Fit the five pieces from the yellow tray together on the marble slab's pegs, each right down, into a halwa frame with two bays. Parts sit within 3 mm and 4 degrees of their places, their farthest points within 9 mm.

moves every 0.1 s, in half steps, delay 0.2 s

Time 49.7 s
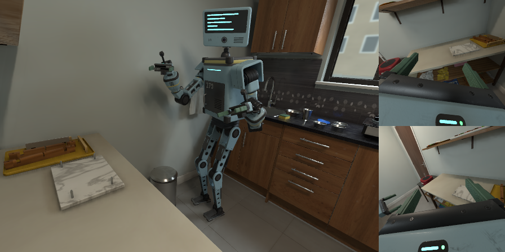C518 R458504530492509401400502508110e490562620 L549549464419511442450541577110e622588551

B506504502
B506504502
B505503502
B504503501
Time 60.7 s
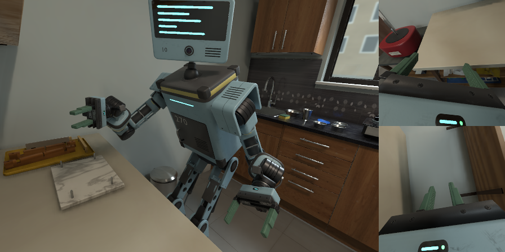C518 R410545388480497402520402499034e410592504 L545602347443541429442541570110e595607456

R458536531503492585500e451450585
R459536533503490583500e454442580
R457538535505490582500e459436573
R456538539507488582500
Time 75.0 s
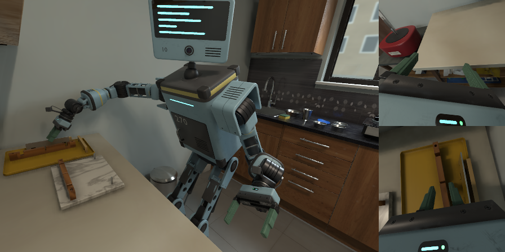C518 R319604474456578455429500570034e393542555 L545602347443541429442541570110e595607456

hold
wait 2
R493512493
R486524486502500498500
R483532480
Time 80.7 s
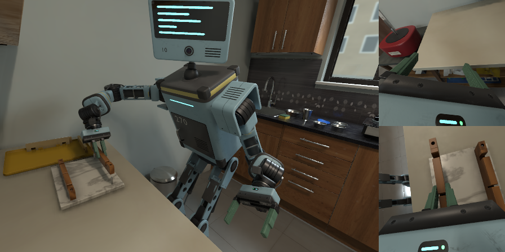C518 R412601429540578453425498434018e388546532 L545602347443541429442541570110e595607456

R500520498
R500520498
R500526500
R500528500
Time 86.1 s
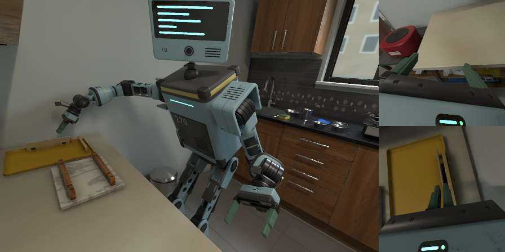C518 R319601494454578458433500574008e400541568 L545602347443541429442541570110e595607456

hold
R483520484
R465538469498500500500
R464540465
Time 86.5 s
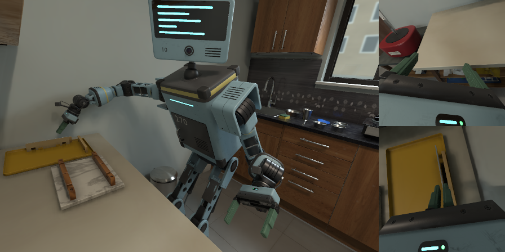C518 R317602493454578458433499574008e399542566 L545602347443541429442541570110e595607456

R470528474
R477524481
R481524483
R483524484
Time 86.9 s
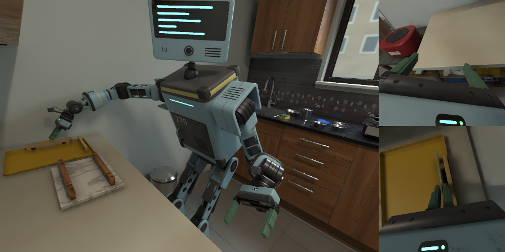C518 R310610487454578458433500574008e394545556 L545602347443541429442541570110e595607456

R484522486
R491516491
R495508495
hold
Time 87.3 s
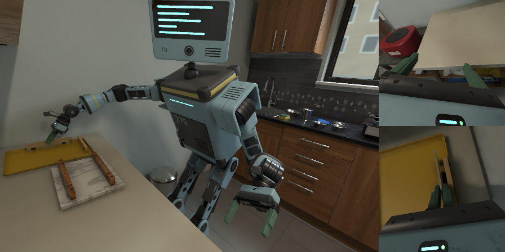C518 R307614484454578458433500574008e392548551 L545602347443541429442541570110e595607456

hold
R500500500500500500492
hold
hold
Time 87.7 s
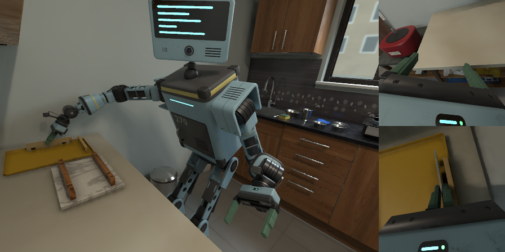C518 R307615484454578458433500574004e392548550 L545602347443541429442541570110e595607456

hold
R500496500
R500484500
R500466500
R500442500
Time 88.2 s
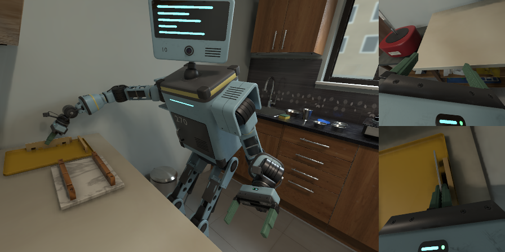C518 R307613484454578458433500574004e392548551 L545602347443541429442541570110e595607456

R504424497
R520418487e505466521
R538426472e505466519
R560448454
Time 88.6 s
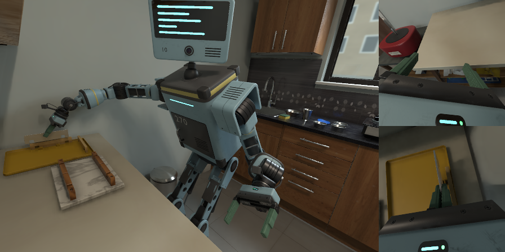C518 R309599483454578458433500574004e393542554 L545602347443541429442541570110e595607456

R574472444500502500500
R581492438
R581498436
R583502436
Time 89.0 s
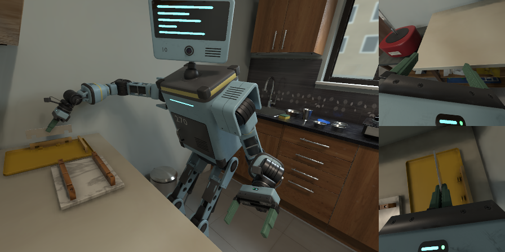C518 R324591471453578458433500575004e394539557 L545602347443541429442541570110e595607456

R583502434e493496483
R583502436e490494475
R581502436e486498466
R583504436e485502458
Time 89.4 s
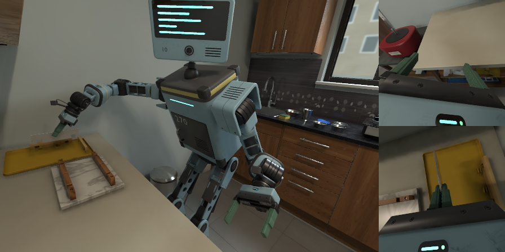C518 R342591458453578458433500574004e392538554 L545602347443541429442541570110e595607456

R581500436500502500500e487500454
R581500436e486500450
R583504436e486504439
R583506438500500500500e488506435
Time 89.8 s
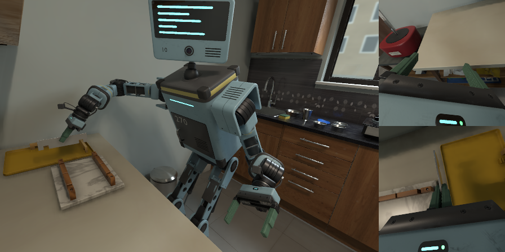C518 R360592444453578458434500575004e389538543 L545602347443541428442541570110e595607456

R583498436e491502429
R583504438e492504426
R579500437e497502417
R572504444e500506425
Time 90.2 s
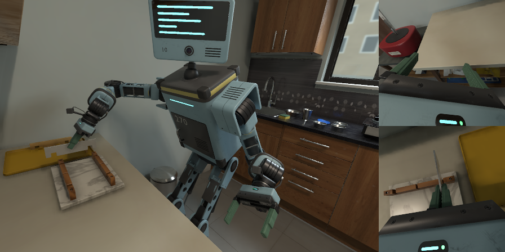C518 R378592430453578458434500575004e387539528 L545602347443541429442541570110e595607456

R563506451e503504433
R545514466
R525516480
R511516492498500500500
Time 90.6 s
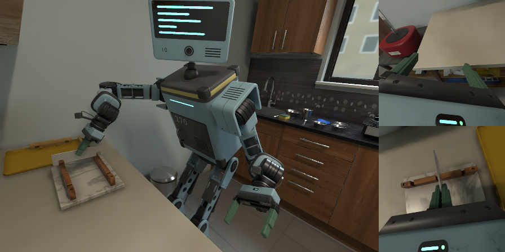C518 R392594420453578458434500575004e388541513 L545602347443541429442541570110e595607456

R504512497
R500508500
hold
hold
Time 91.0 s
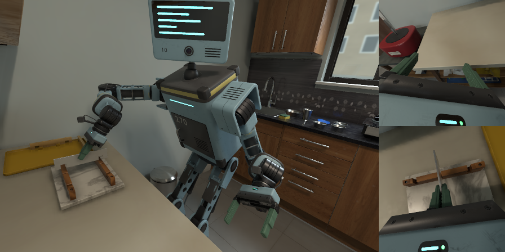C518 R393597419453577458434501575004e388542512 L545602347443541429442541570110e595607456

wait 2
R502514502502500500500
R504528501504500497500
R504532499
R500528500
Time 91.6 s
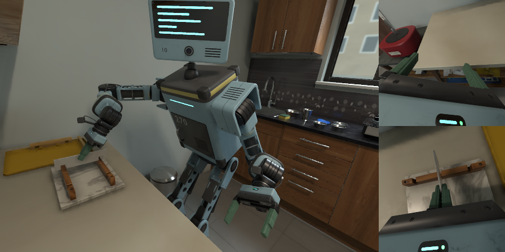C518 R394599419453578459434500575004e388544511 L545602347443541429442541570110e595607456

R500526502
R500524502
R500526500
R500528500
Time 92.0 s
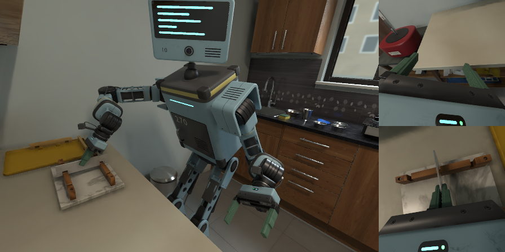C518 R394605419454578459434501575004e389547511 L545602347443541429442541570110e595607456

R500528502e501504496
R500528502e501504496
R500528500e503512495
R500526500502500500500
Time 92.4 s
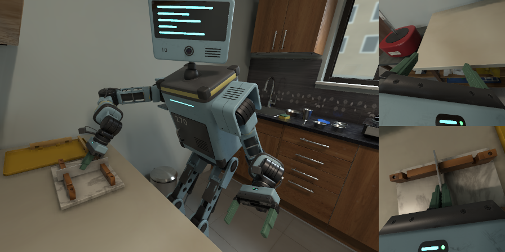C518 R394610419454578459434501575004e389549510 L545602347443541429442541570110e595607456

R500514502
R500506502
hold
hold
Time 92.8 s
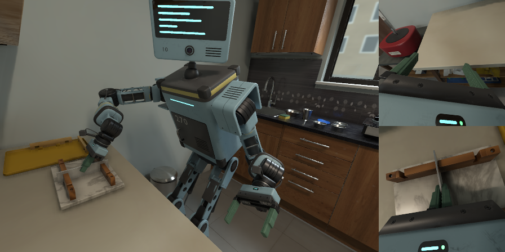C518 R394611419453578459434500575004e389550510 L545602347443541429442541570110e595607456

hold
hold
R500500500500500500500
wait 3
R500500500500500500525
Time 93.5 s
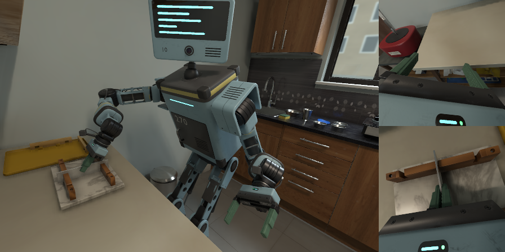C518 R394611419453578459434500575004e389550510 L545602347443541429442541570110e595607456

hold
hold
hold
hold
R500488500502500500500
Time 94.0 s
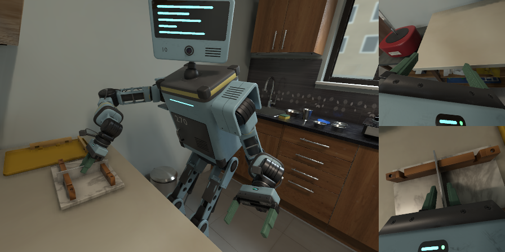C518 R394611419453578459434500575029e389550510 L545602347443541429442541570110e595607456

R500472502
R495448507
R484428517
R466434538e490458554
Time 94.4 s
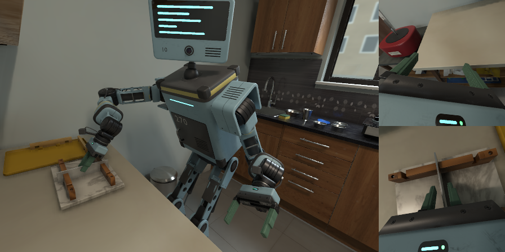C518 R394607419453579459434500575029e389547511 L545602347443541429442541570110e595607456

R445456561e493468580
R431480578e498484600
R428494582500498498500e505492607
R428504584e512496603
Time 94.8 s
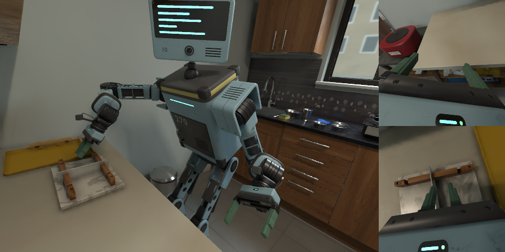C518 R385595429453578459434500575029e387540527 L545602347443541429442541570110e595607456

R426504585e519500594
R426506585e522498590
R426506585e525496583
R426504585e528498576
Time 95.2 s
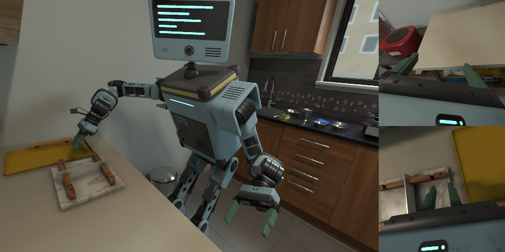C518 R369595447454579459433500575029e391539549 L545602347443541429442541570110e595607456

R426502583500498502500e531502570
R426506585e530500560
R426508585
R428506582
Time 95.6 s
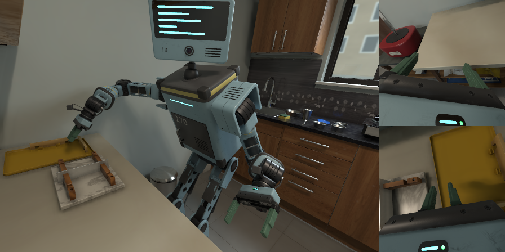C518 R352596466454578458433500574029e397539564 L545602347443541428442541570110e595607456

R426500583498500500500
R426504585
R426506585500498500500
R431508578
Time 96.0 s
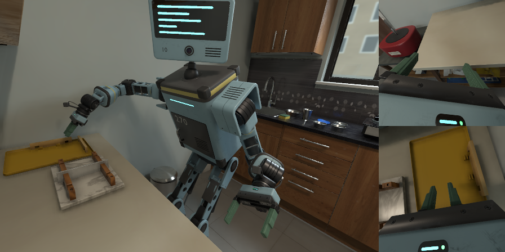C518 R336597484454578458433500574029e402540572 L545602347443541429442541570110e595607456

R438510567
R453516548
R470518527
R483518511
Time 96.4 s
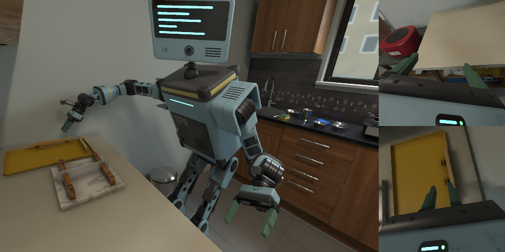C518 R321599500454578457432500574029e403540573 L545602347443541429442541570110e595607456

R492512499
R497506494
R500504498
R500502500
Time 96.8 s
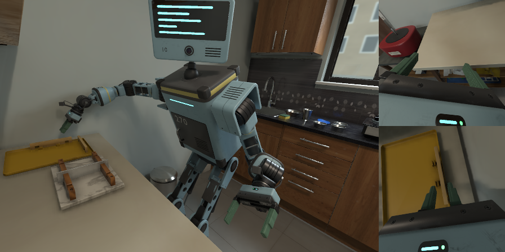C518 R318602501454578457432500573029e402541572 L545602347443541429442541570110e595607456

hold
hold
R481518483e481498473
R462534466500498500500
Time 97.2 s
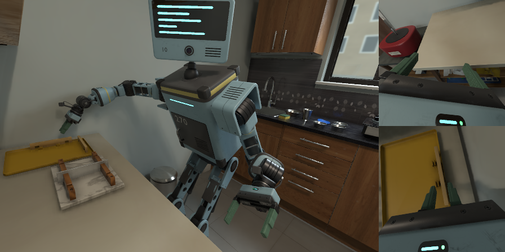C518 R318603501454578458432500573029e402541572 L545602347443541429442541570110e595607456

R457538458
R462540466
R469534472
R476530479
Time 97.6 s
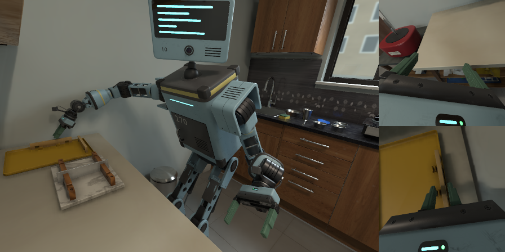C518 R310611494454578457431500573029e395543559 L545602347443541429442541570110e595607456

R484522486
R491512493
hold
hold
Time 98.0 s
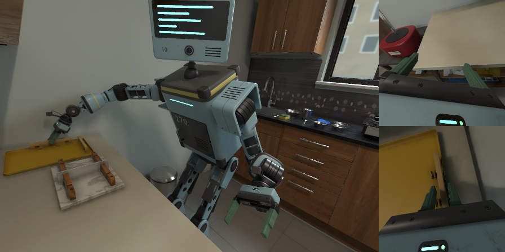C518 R306616490454578457432500573029e393546553 L545602347443541429442541570110e595607456

R500500500500500500471
R500500500
hold
hold
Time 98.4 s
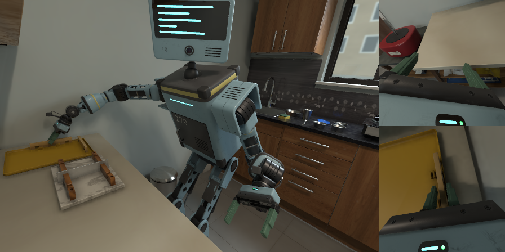C518 R306616490454578457432500573012e393547553 L545602347443541429442541570110e595607456

R500496500
R500482500
R500466500
R500440500
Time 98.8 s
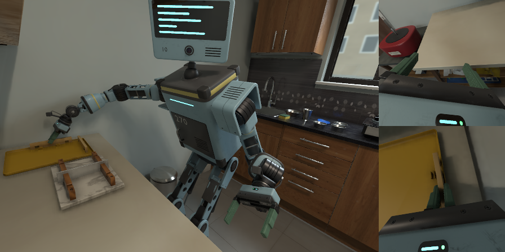C518 R306614490454578457432500573012e393546553 L545602347443541429442541570110e595607456

R506422497
R525418482
R545428466
R565452451500502500500
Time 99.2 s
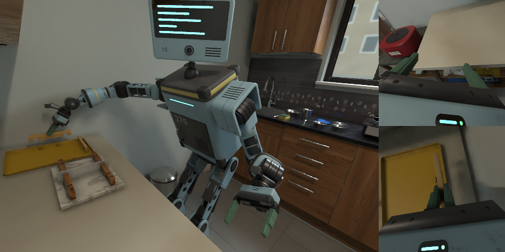C518 R308599489454578457432500573012e394541558 L545602347443541429442541570110e595607456

R578478441
R583494436e501488504
R585500434
R586502432
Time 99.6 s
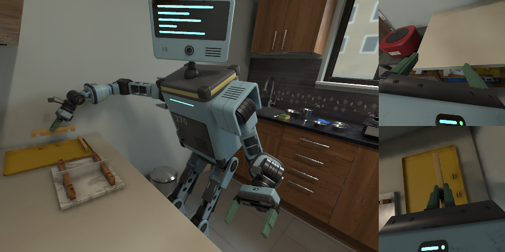C518 R324592477454578458432499574012e396537561 L545602347443541429442541570110e595607456

R587504434500502498500
R585506434
R585504434
R587502434e483494456
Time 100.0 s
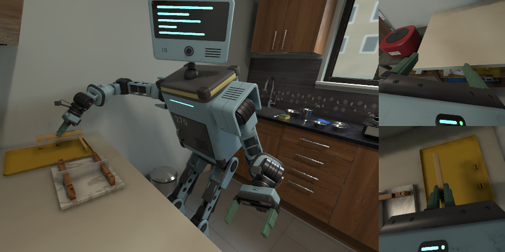C518 R343593463454578458433500574012e394537558 L545602347443541429442541570110e595607456

R587502434
R585502436500502500500
R583504436
R578508441
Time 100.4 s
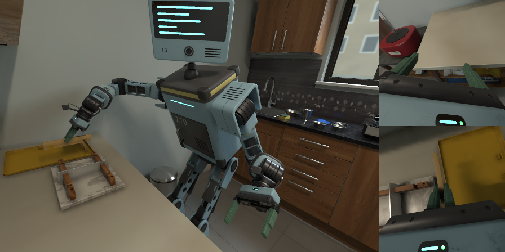C518 R362594449454578458433500574012e390537548 L545602347443541429442541570110e595607456

R567510449e488498439
R549512464
R529516477
R513518492
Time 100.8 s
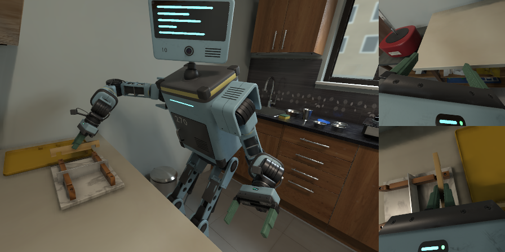C518 R377595438454578458433500575012e388537535 L545602347443541429442541570110e595607456

R502512498
hold
R500504500
hold
